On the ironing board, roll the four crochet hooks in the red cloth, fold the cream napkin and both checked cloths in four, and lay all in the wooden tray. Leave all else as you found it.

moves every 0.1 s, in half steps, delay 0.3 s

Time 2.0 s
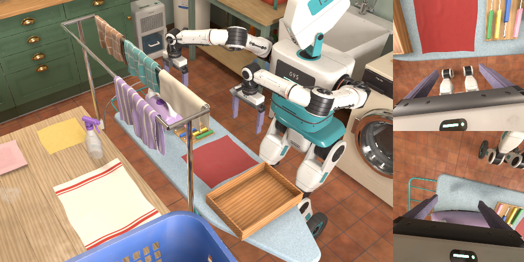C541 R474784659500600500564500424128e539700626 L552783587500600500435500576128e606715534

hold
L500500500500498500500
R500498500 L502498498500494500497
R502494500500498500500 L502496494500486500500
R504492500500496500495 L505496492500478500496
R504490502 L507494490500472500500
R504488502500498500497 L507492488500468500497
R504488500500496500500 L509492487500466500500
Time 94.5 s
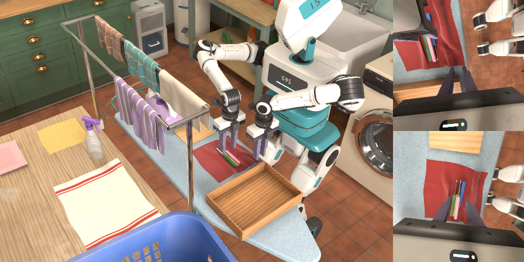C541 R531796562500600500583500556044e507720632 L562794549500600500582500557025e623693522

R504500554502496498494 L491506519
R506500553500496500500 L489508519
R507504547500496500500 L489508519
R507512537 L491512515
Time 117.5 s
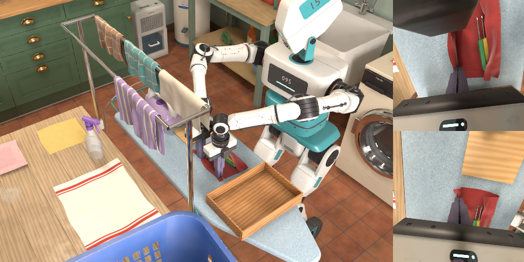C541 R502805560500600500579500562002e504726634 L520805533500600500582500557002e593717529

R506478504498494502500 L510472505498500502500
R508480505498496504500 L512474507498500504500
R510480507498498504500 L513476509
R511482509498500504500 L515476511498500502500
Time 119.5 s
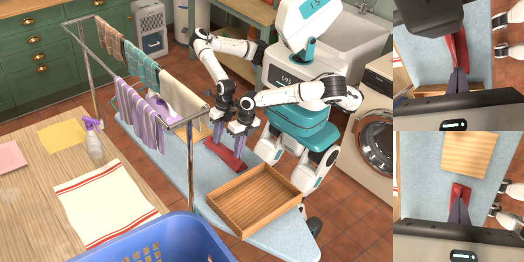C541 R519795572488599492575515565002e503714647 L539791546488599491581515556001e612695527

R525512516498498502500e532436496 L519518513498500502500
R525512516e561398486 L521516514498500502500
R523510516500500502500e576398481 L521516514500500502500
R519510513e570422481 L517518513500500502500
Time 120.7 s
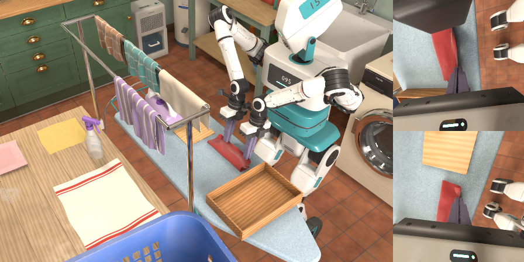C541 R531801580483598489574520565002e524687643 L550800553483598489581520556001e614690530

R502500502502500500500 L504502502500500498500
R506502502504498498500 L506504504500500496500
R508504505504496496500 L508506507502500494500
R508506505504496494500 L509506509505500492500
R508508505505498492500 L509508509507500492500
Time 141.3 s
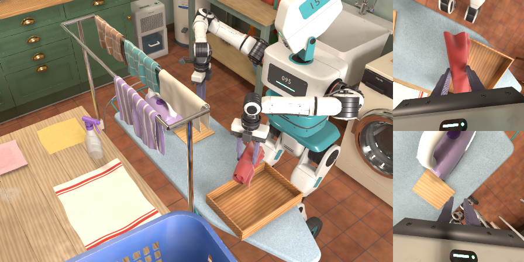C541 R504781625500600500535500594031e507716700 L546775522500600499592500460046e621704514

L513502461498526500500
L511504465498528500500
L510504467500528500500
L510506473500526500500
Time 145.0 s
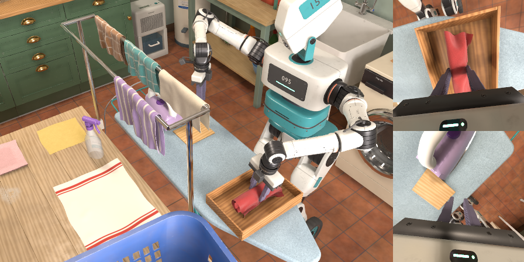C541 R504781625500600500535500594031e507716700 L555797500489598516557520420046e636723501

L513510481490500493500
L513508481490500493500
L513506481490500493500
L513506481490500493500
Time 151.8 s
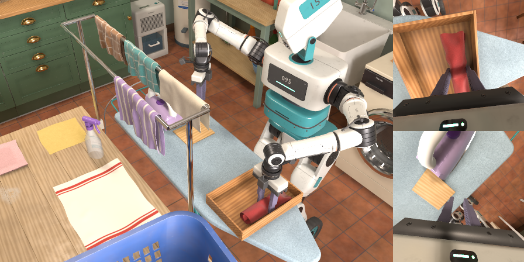C541 R504781625500600500535500594031e507716700 L562801489500600499558500419046e635722502

L500500500
hold
hold
hold
L500500500500500500507
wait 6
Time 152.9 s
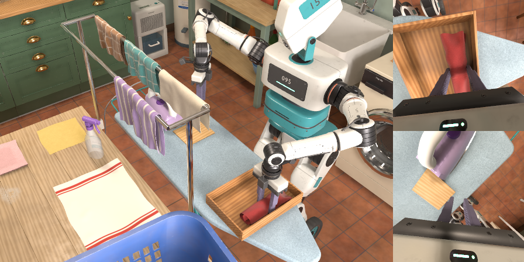C541 R504781625500600500535500594031e507716700 L562801489500600500558500419053e635722502

hold
hold
hold
hold
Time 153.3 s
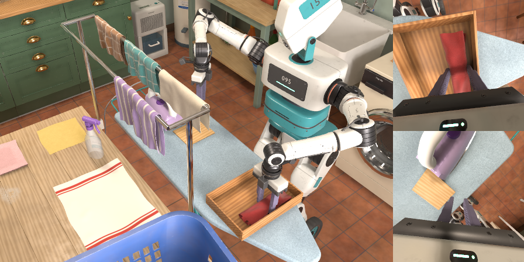C541 R504781625500600500535500594031e507716700 L562801489500600500558500419053e635722502

hold
hold
hold
hold
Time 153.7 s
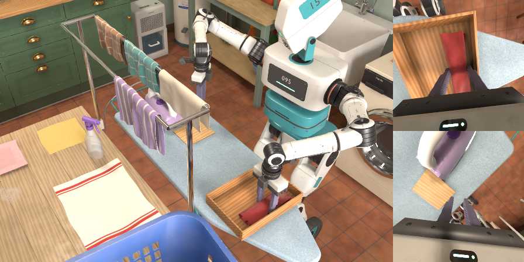C541 R504781625500600500535500594031e507716700 L562801489500600500558500419053e635722502

hold
hold
hold
hold
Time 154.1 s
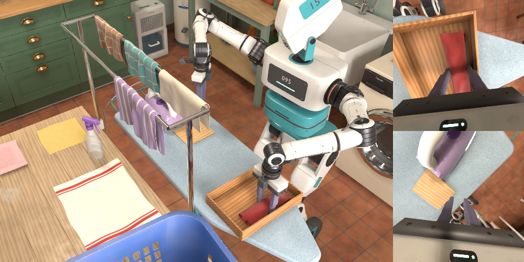C541 R504781625500600500535500594031e507716700 L562801489500600500558500419053e635722502

hold
hold
hold
hold
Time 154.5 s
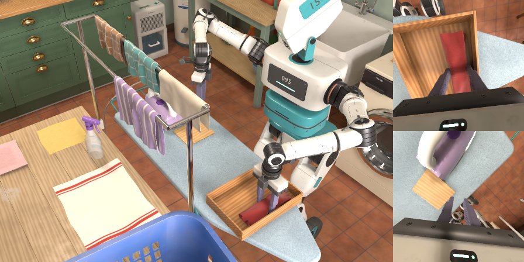C541 R504781625500600500535500594031e507716700 L562801489500600500558500419053e635722502

hold
hold
hold
hold
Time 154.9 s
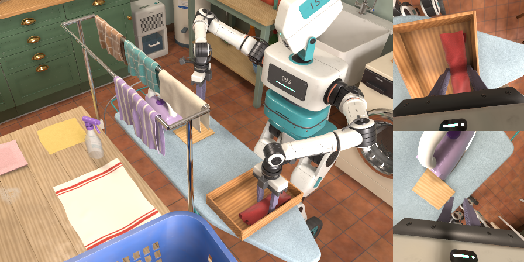C541 R504781625500600500535500594031e507716700 L562801489500600500558500419053e635722502

hold
hold
hold
hold
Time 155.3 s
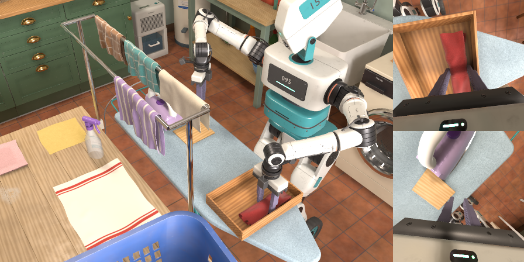C541 R504781625500600500535500594031e507716700 L562801489500600500558500419053e635722502

hold
hold
hold
hold
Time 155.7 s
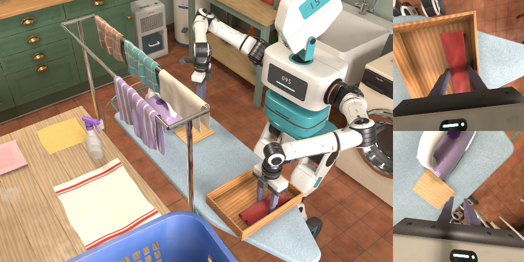C541 R504781625500600500535500594031e507716700 L562801489500600500558500419053e635722502

hold
hold
hold
hold
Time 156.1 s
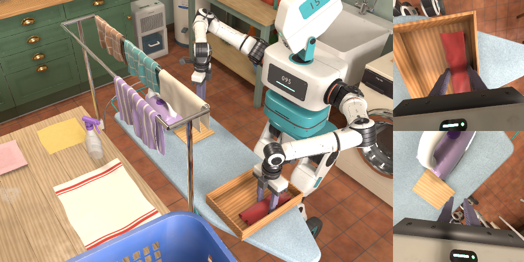C541 R504781625500600500535500594031e507716700 L562801489500600500558500419053e635722502

hold
hold
hold
hold
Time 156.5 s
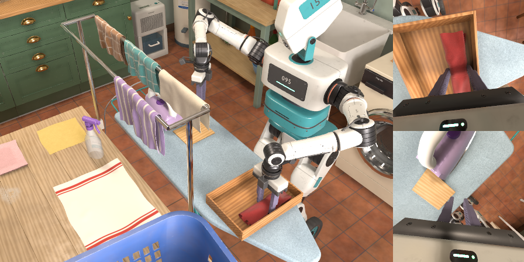C541 R504781625500600500535500594031e507716700 L562801489500600500558500419053e635722502

hold
hold
hold
hold
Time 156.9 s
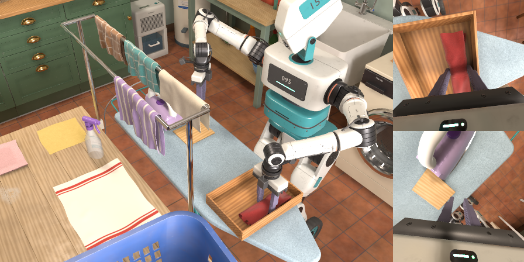C541 R504781625500600500535500594031e507716700 L562801489500600500558500419053e635722502

hold
hold
hold
hold
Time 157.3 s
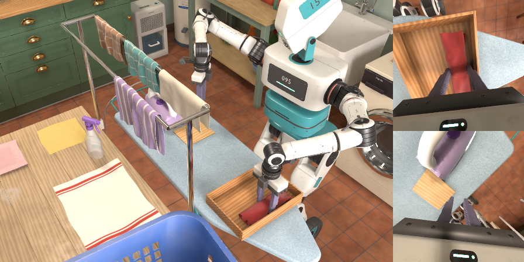C541 R504781625500600500535500594031e507716700 L562801489500600500558500419053e635722502

hold
hold
hold
hold
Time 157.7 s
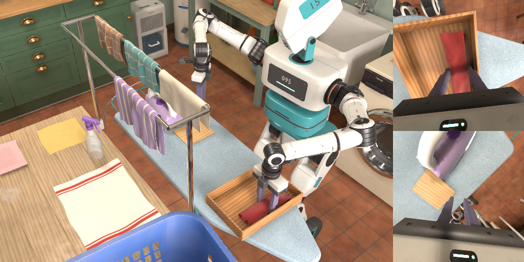C541 R504781625500600500535500594031e507716700 L562801489500600500558500419053e635722502

hold
hold
L500496500502500500500
L500486500
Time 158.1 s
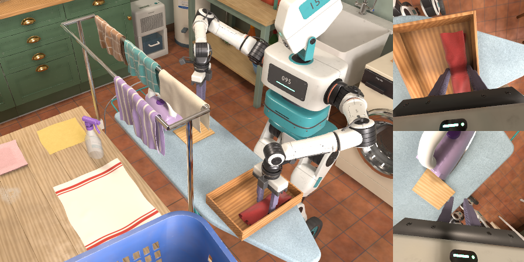C541 R504781625500600500535500594031e507716700 L562801489500600500558500419053e635722502

L500474500
L500466500
L502464502
L502462506
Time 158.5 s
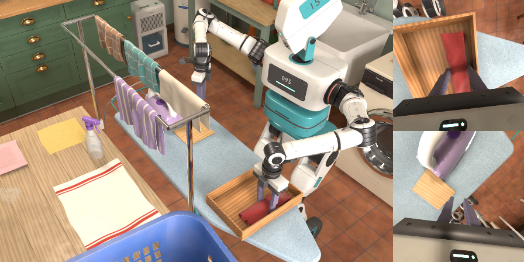C541 R504781625500600500535500594031e507716700 L562799489500600501558501419053e635721502

L505460510502500498500
L507462515
L509466519500500500500
L511474521
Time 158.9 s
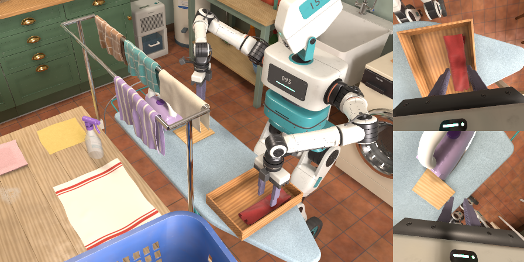C541 R504781625500600500535500594031e507716700 L562791490500600501558501419053e636718503

L511478521
L512484523
L514484525
L518484529
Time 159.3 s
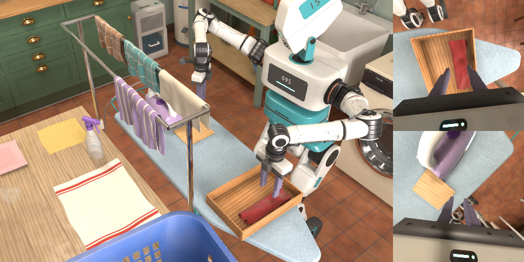C541 R504781625500600500535500594031e507716700 L564784494500600501558501419053e638715503

L518486531
L520488533
L522492536e520488503
L520494533
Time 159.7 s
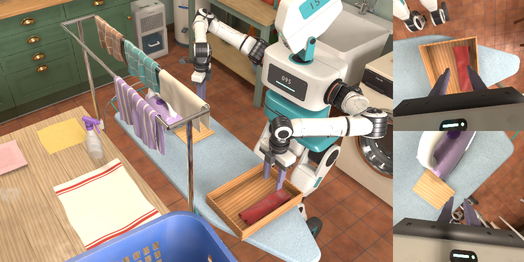C541 R504781625500600500535500594031e507716700 L568780500500600501558501419053e642713504

L518496531
L512498523
L509500515
hold
